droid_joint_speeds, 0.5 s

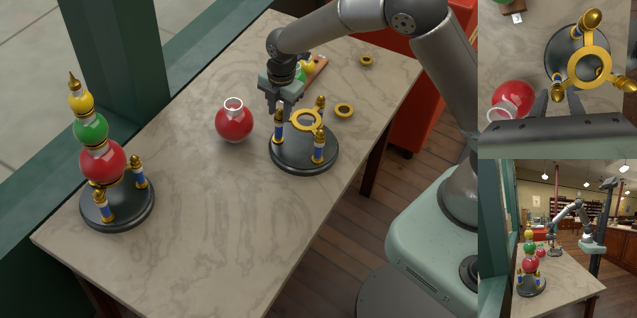R joints -29 33 -20 103 15 46 83, 538 126 138, 0 0 -100, -99 -16 0, 34. Torso joints 438. Base. Camera -106 814 1085, 49 -41 -77, -67 -74 -3

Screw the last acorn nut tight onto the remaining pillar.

[0.38, -0.05, 0.49, 0.01, -0.37, -0.04, -1.72, 0.69, 0.000, 0.000, 0.000, 0.000]
